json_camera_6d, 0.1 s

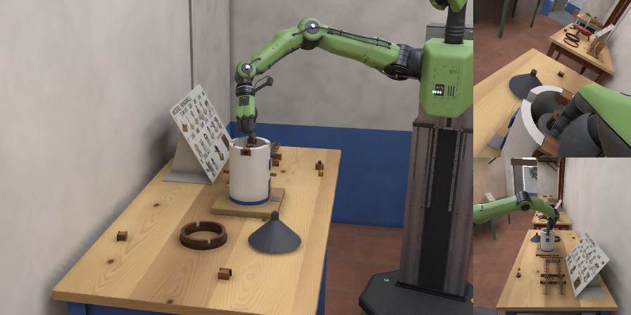R 52 -66 2057, 15 95 29, -18 31 -93, 12, tips 16 29 124, 15 66 125, 7 45 63, -10 43 56. Base. Camera 1643, 0 -94 -34
{"arm": {"position": [0.052, -0.066, 2.057], "rotation": [0.972, -0.085, -0.219, -0.182, 0.312, -0.932], "gripper": 0.012, "thumb": [0.016, 0.029, 0.124], "index": [0.015, 0.066, 0.125], "middle": [0.007, 0.045, 0.063], "ring": [-0.010, 0.043, 0.056]}, "base": [0.000, 0.000, 0.000]}

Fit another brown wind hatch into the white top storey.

{"arm": {"position": [0.052, -0.065, 2.057], "rotation": [0.972, -0.087, -0.218, -0.181, 0.312, -0.933], "gripper": 0.015, "thumb": [0.016, 0.026, 0.124], "index": [0.015, 0.069, 0.125], "middle": [0.007, 0.045, 0.063], "ring": [-0.010, 0.043, 0.056]}, "base": [0.000, 0.000, 0.000]}
